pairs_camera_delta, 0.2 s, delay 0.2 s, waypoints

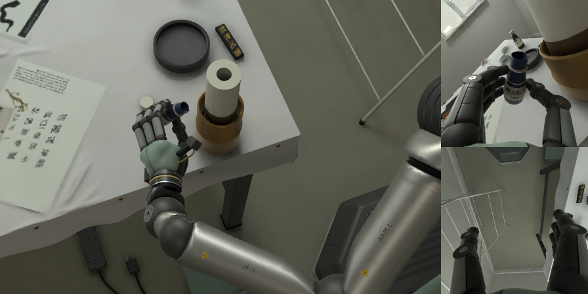R 382 -483 1344, -5 41 91, -93 31 -19, 126, tips 0 -75 145, 23 74 147, 0 74 147, -23 74 147. L -108 -61 1353, -5 -81 59, 70 40 60, 32, tips 0 28 145, 23 -17 146, 0 -22 146, -23 -25 147. Camera 2094, 5 -41 -91

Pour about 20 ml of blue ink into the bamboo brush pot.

R: position x=+0 y=+0 z=+0 rotation rx=+0.0 ry=-0.1 rz=+0.0 | L: position x=-6 y=+7 z=+3 rotation rx=-1.7 ry=+8.0 rz=-3.7 grip=-15 thumb thumb_x=+0 thumb_y=-15 thumb_z=-4 index index_x=+0 index_y=+8 index_z=-3 middle middle_x=+0 middle_y=+7 middle_z=-2 ring ring_x=+0 ring_y=+8 ring_z=-2
